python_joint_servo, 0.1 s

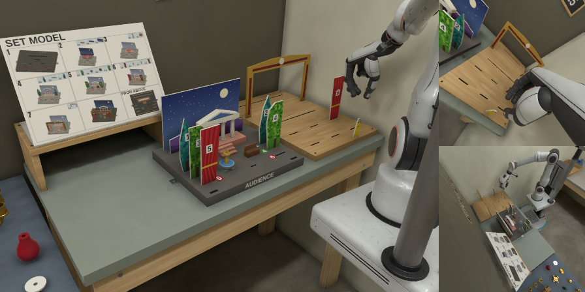R joints 44 -9 125 21 46 -87, 451 -264 992, -3 -16 -99, 99 11 -4, 21, tips 21 45 177, 34 87 178, 9 87 178, -14 57 94, -30 55 85. Torso joints 456. Base. Camera -344 761 1436, 76 -44 -48, -50 -86 1
arm.servo_j([0.766, -0.155, 2.175, 0.374, 0.806, -1.515])
arm.gripper.move(0.021)
arm.move_thumb(0.021, 0.045, 0.177)
arm.move_index(0.034, 0.087, 0.178)
arm.move_middle(0.009, 0.087, 0.178)
arm.move_ring(-0.014, 0.057, 0.094)
arm.move_little(-0.030, 0.055, 0.085)
torso.move(0.456)
base.move(0.000, 0.000, 0.000)

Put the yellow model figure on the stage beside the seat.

arm.servo_j([0.779, -0.080, 2.229, 0.492, 0.676, -1.602])
